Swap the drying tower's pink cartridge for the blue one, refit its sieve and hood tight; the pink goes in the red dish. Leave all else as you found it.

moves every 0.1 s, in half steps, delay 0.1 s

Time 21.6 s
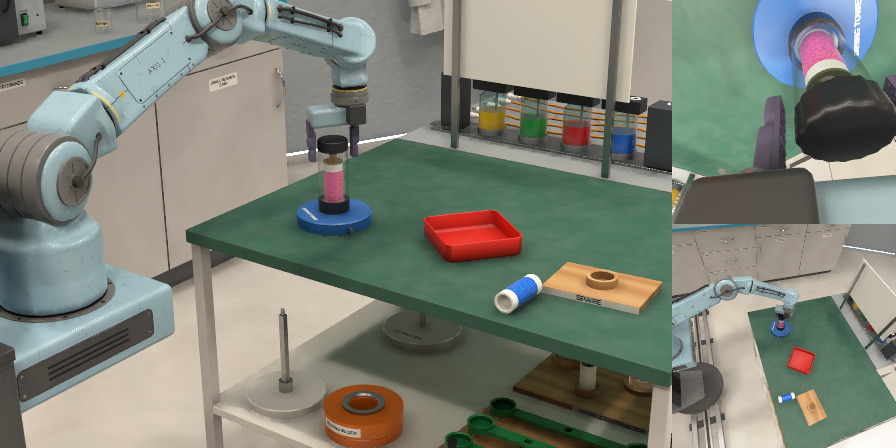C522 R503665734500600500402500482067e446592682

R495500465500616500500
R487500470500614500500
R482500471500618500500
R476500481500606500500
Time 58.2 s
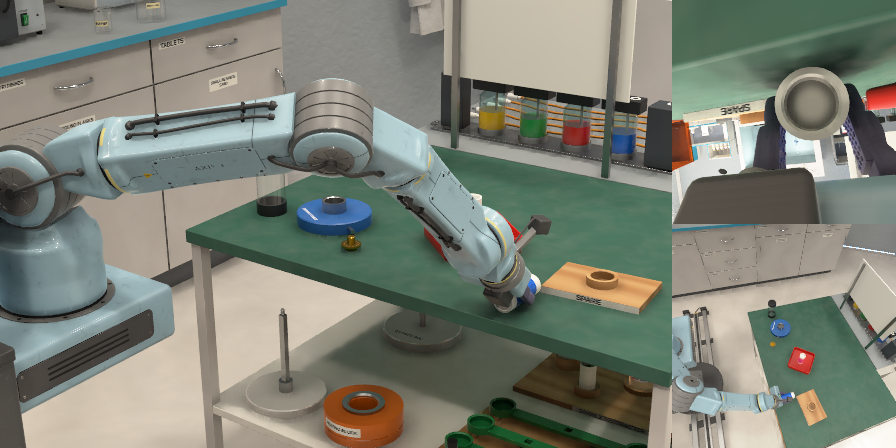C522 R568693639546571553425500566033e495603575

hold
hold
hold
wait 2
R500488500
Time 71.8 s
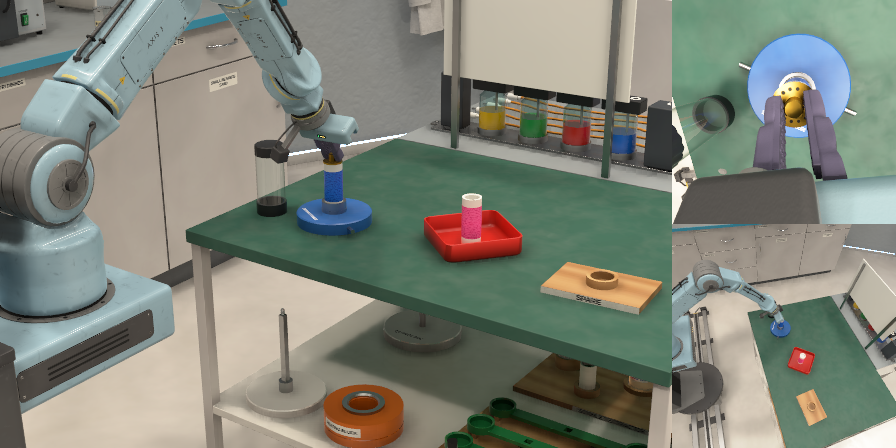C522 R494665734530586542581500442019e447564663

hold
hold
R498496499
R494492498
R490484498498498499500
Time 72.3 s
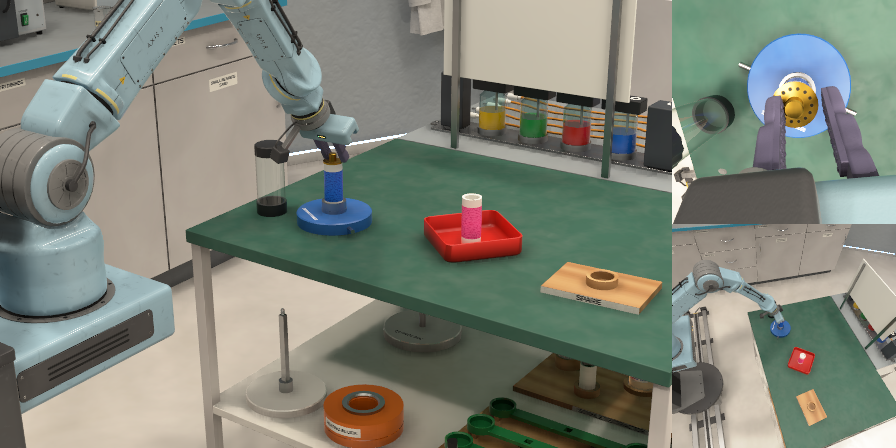C522 R493664734530586542581500441026e447564663

R484478497496496500540
R476474501492490499540
R470474505487482499540
R463480510481476498536
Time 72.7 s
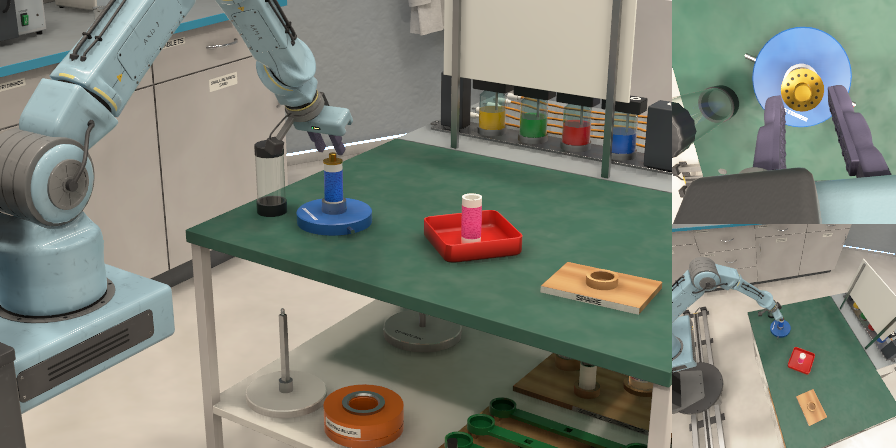C522 R490660734529587540583498445036e445560662

R464484513477470497500
R461488516477468499500
R459490515477466499500
R460492513478466501500
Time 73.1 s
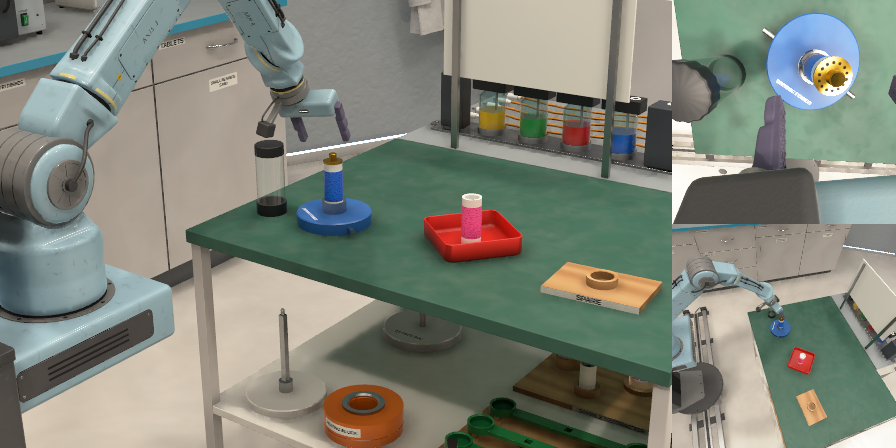C522 R482656737523592532593489464072e444559661

R460494513478466501500
R462498512478464501500
R460502511479464504500
R461506510481464505500
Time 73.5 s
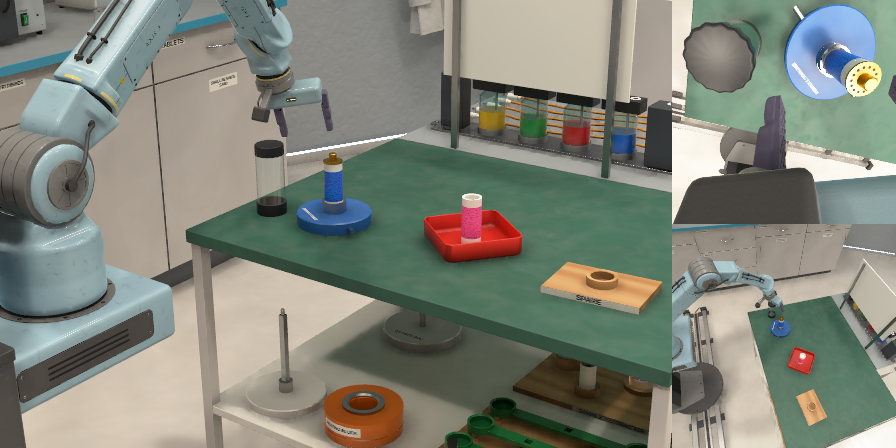C522 R473655739515597521599486492072e445562663

R462508508482464506500
R460508507482464507500
R462508508482464507500
R466508507484466506500
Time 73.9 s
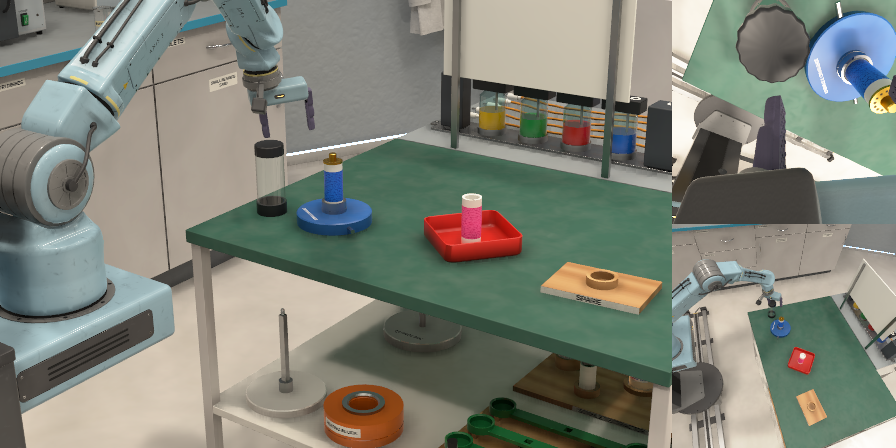C522 R465656741507599510597491521072e445566667

R472506505488472508500
R482502501491480505500
R490502502494488504500
R493502501
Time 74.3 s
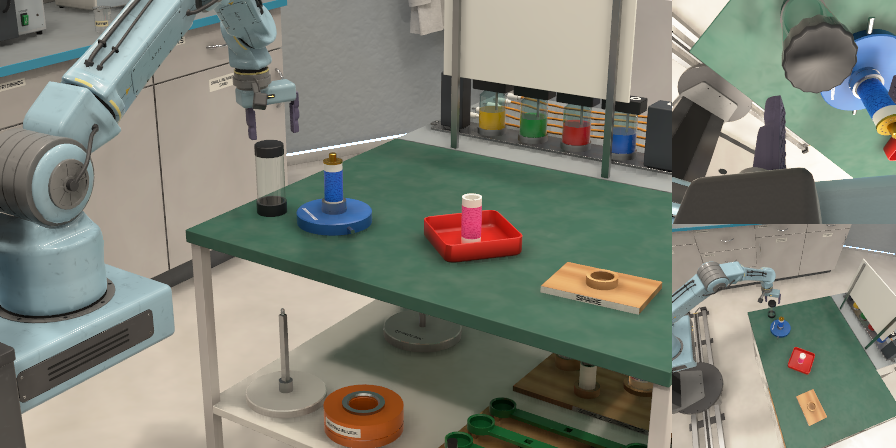C522 R459657742501600501591499541072e445570670

hold
hold
R499506502
R497518507
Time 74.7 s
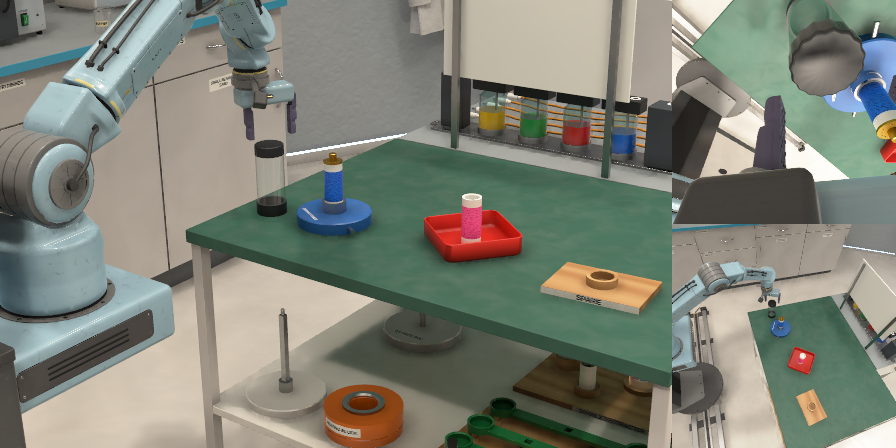C522 R458657743500600500590500544072e445571671

R495534511
R495544513
R495548511e509532515
R499542506
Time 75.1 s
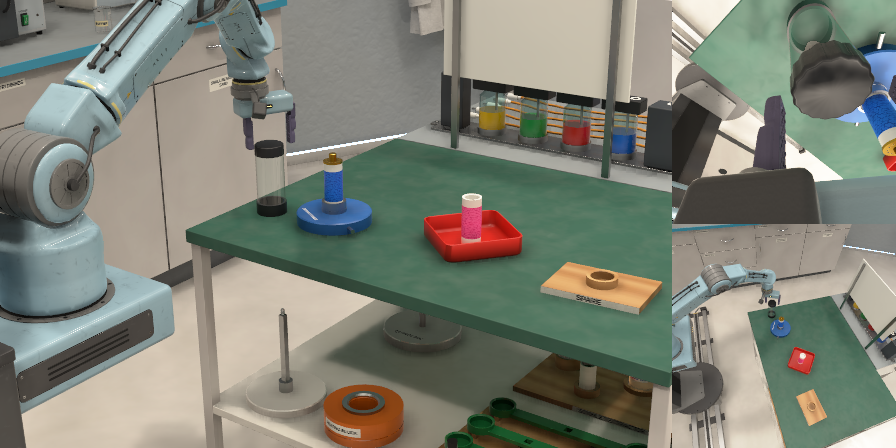C522 R457664745500600500590500543072e445575673

R505534504
R507524505
R507510503
R508502501
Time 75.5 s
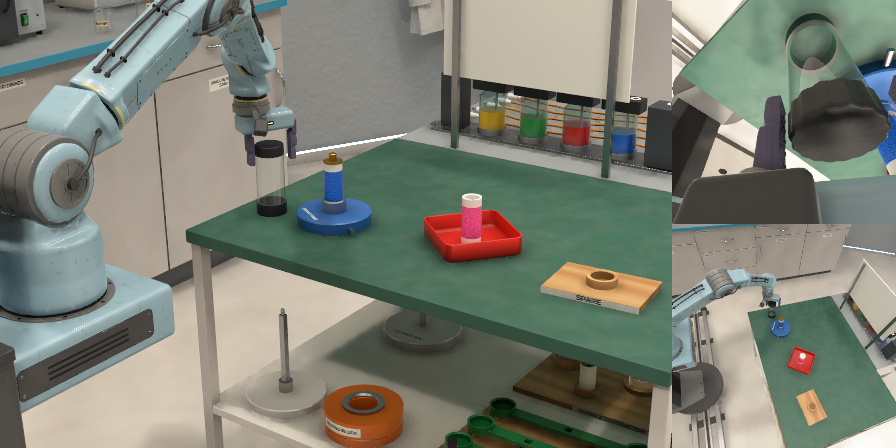C522 R458671746500600500590500543072e447580676

hold
hold
R500502500500498500460
R500502500500498500460
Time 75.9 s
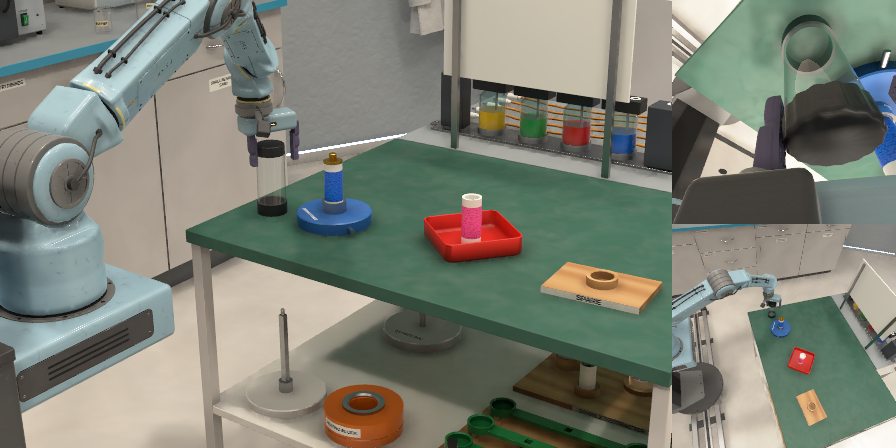C522 R459672746500600500590500543072e447581676

R500500500500500500460
R500500500500500500460
R500500500500500500490
R499500502500500500490
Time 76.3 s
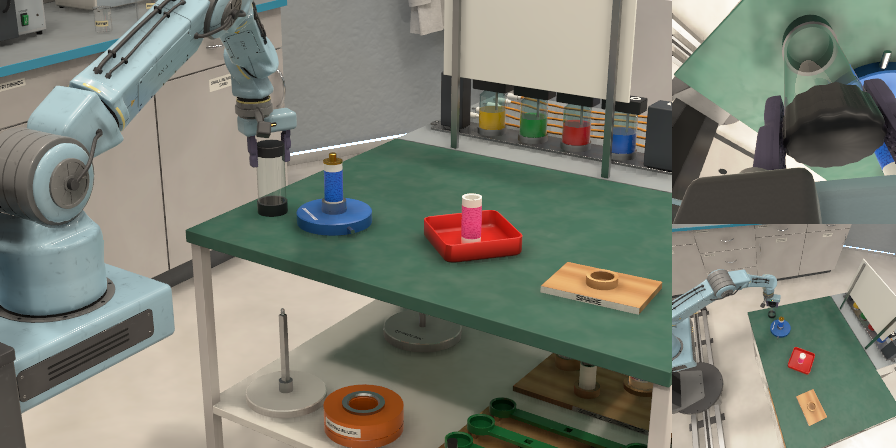C522 R459672746500600500590500544054e447581676

R499500502500500500490
hold
hold
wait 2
R501488498500494500500
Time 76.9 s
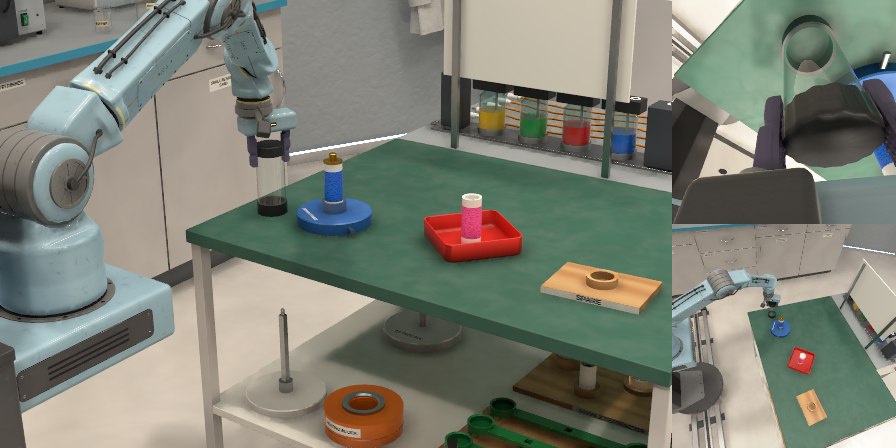C522 R459672746500600500590500544053e447581676

R502472496500486500500
R505450493500476500500
R511434489500468500500
R522422483500460500500
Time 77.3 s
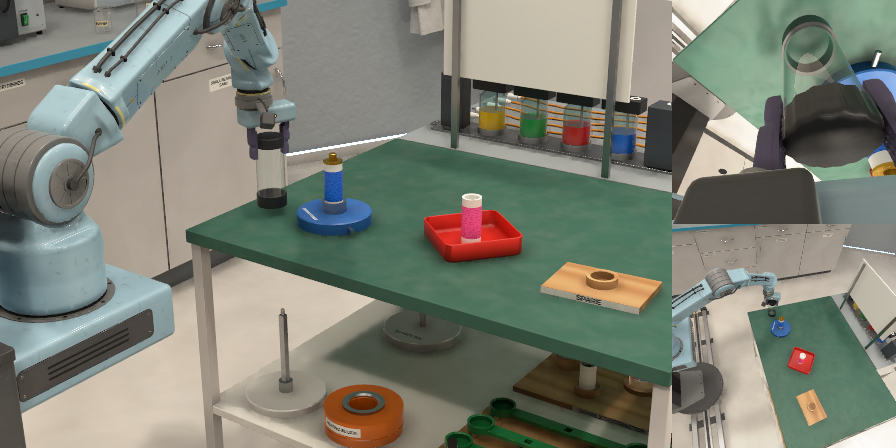C522 R459666746500600500585500553053e447578674

R534414477500452500500
R547414470500448500500
R558418466500448500500
R563430464500450500500
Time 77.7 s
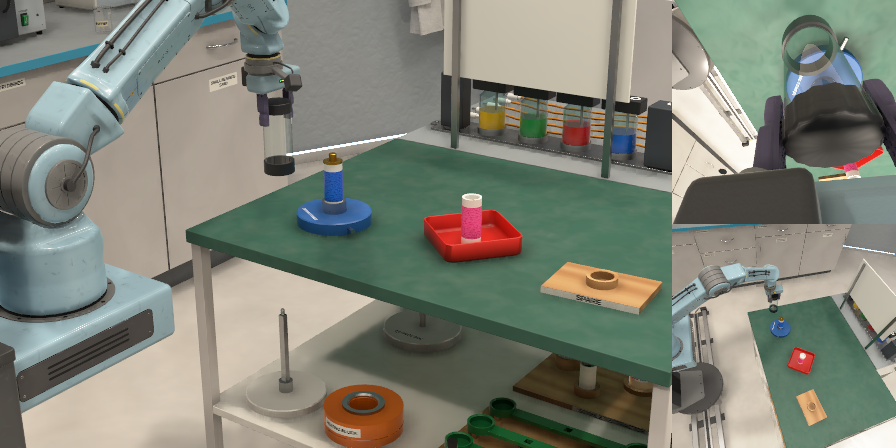C522 R466649741500600500562500578053e450569666

R565440465500448500500
R568454464500446500500
R569468466500446500500
R565484469499448502500
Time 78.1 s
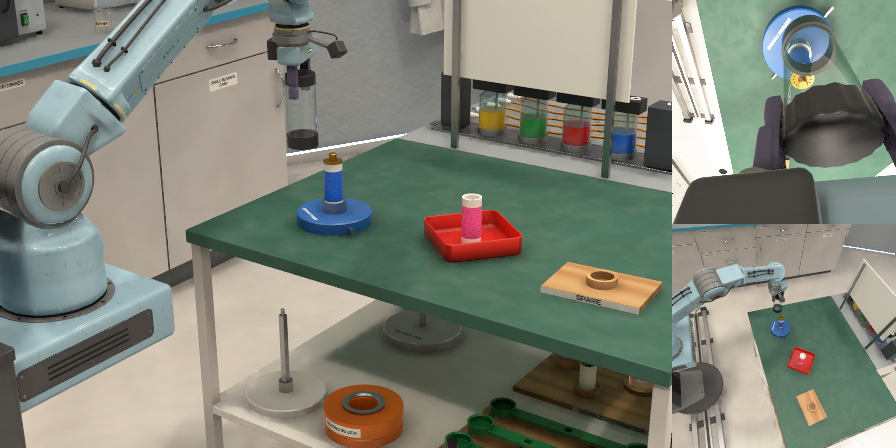C522 R480635733500600500527499596053e456565657

R562496472498452499500
R546506478500462500500
R532512485500472500500
R518514493500486500500
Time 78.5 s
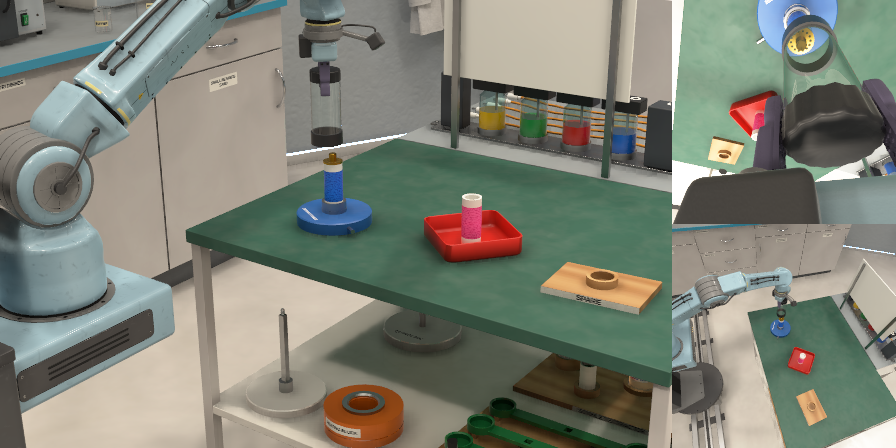C522 R493634727500600500493500600053e462567653

R508512497500494500500
hold
hold
hold
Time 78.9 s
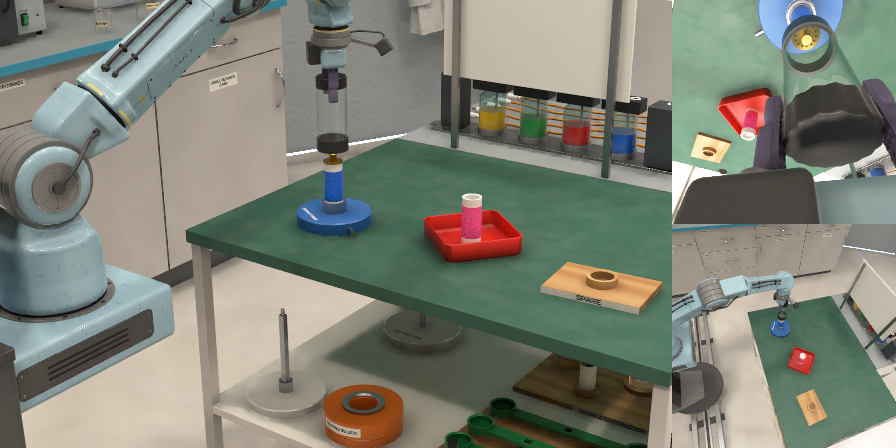C522 R495636726500600500485500599053e463568653

R500506500
R500514500500498500500
R503532499500494500500
R504550500500488500500e520524500
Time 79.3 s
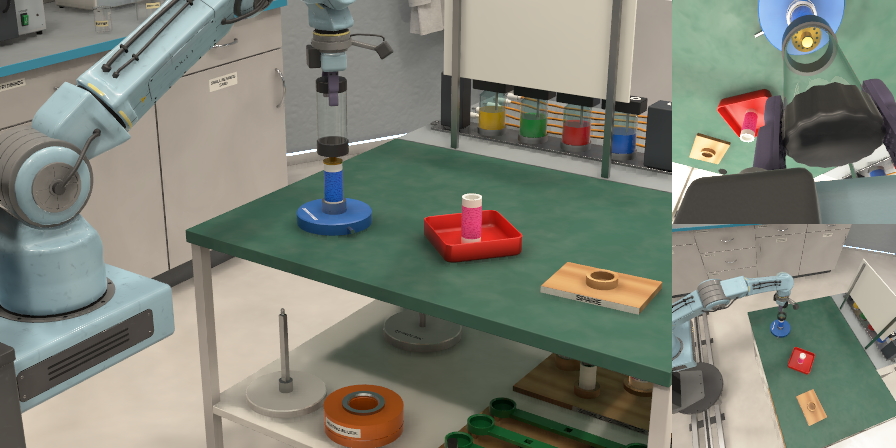C522 R495638726500600500484500599053e464569653

R506566501500484500500
R506572501500480500500
R504566502500480500500
R504554502503484499500
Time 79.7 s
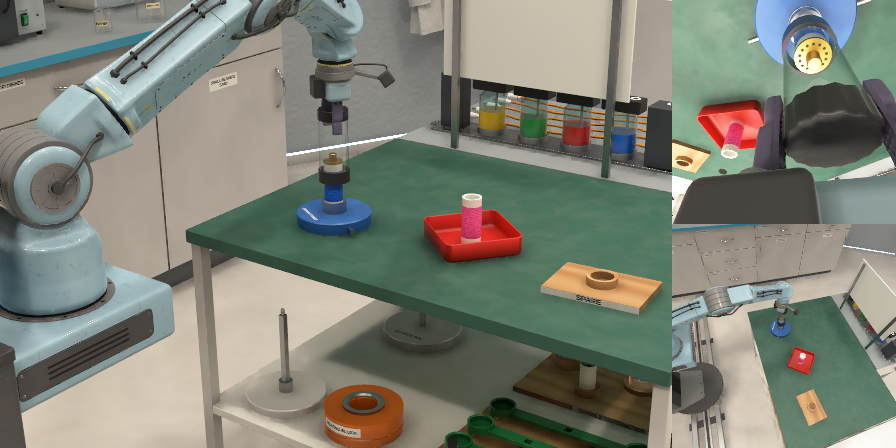C522 R496653726500600499472501596053e468575654

R502538501503490499500
R501520498500494500500
R500506500
hold
